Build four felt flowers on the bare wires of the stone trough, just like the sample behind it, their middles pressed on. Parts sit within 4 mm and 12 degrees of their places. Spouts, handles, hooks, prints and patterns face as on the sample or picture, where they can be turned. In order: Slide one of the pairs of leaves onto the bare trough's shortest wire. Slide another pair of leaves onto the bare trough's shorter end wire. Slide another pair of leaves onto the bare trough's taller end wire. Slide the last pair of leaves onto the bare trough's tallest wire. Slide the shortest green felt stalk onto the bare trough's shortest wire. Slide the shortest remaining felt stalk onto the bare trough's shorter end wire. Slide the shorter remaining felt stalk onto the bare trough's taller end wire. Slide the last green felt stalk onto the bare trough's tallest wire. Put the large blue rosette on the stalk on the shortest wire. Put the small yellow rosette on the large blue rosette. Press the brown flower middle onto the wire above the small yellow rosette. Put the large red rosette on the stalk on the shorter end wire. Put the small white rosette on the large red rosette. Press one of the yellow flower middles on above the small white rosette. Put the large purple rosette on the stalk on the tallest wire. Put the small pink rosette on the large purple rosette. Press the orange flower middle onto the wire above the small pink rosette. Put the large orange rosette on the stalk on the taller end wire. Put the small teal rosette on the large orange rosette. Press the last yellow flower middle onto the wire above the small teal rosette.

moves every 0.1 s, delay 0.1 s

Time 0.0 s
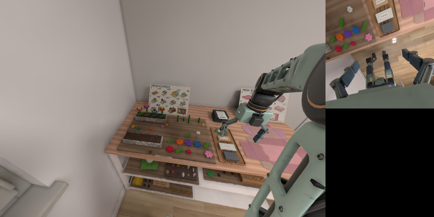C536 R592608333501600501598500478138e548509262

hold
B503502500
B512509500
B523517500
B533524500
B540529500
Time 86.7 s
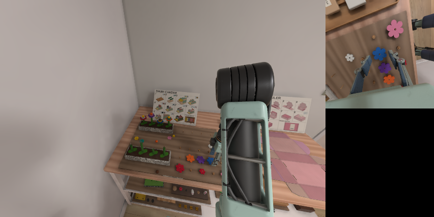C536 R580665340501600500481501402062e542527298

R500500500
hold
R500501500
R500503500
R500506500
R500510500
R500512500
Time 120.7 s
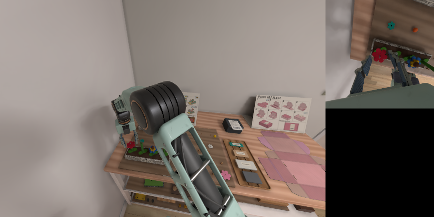C536 R448643352499600500592501538060e498534290

R519467502
R532474503
R544482505
R551490506
R553497506
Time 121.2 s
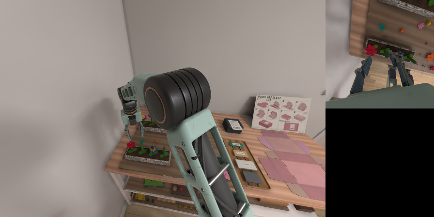C536 R461628354499600501592501538060e508525285

R553501506500500500484
R554504506e518492496
R554505506500501499500
R552507506
R553509506
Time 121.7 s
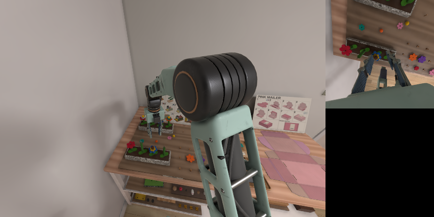C536 R490628357499600501593501538044e520519283

R554511506
R552511506
R553512505
R552513505500501500500
R552514506
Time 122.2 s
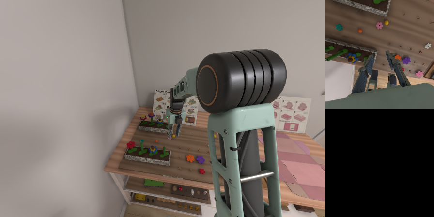C536 R520634361499600501593500537044e530519285

R552515507
R552516506
R551516506
R550517506
R550519506
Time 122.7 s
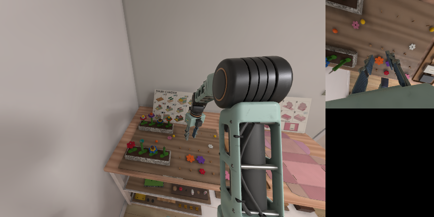C536 R548642365499600501593501537044e540522292

R549520506
R549520506
R549523505500501499500
R547525505e520520517
R539525505
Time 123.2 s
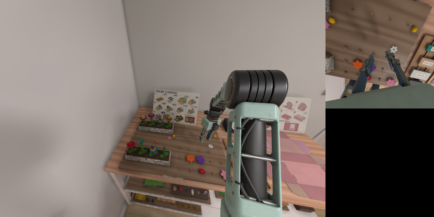C536 R575654368499600500593501536044e552531302

R530522504
R518519502
R508515501
R502509500
R500505500
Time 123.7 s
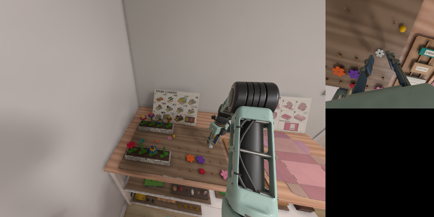C536 R589665370499600500593500536044e560540308

hold
hold
hold
hold
R500503500
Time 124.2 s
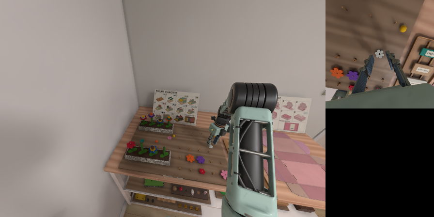C536 R589666370500600500593500536044e560540309

R499507500
R499511500
R499512500
R500510500
R500507500
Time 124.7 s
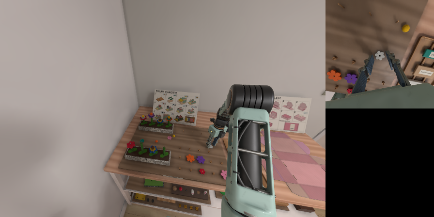C536 R589671370500600500593500536044e561542310

hold
R500501500
hold
R500500500500500500475
hold
hold
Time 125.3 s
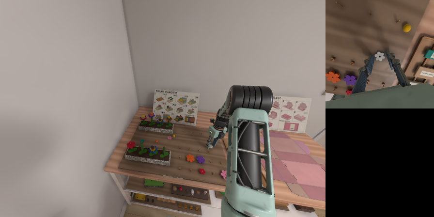C536 R589672370500600501593500536043e561543311

hold
hold
hold
hold
hold
